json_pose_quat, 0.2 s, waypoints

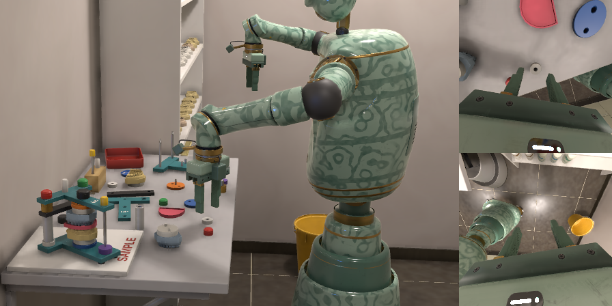R 413 -355 1047, 0 1 -100, 48 -88 -1, 60. L 342 495 897, 0 0 -100, -44 -90 0, 47. Base. Camera -66 2020 1486, 22 -94 -28, -97 -24 3
{"right": {"position": [0.413, -0.355, 1.047], "rotation": [0.007, -0.968, -0.249, -0.002], "gripper": 0.060}, "left": {"position": [0.342, 0.495, 0.897], "rotation": [0.001, 0.975, -0.224, -0.001], "gripper": 0.047}, "base": [0.000, 0.000, 0.000]}

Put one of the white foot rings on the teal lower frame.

{"right": {"position": [0.413, -0.354, 1.047]}, "left": {"position": [0.341, 0.495, 0.880]}}
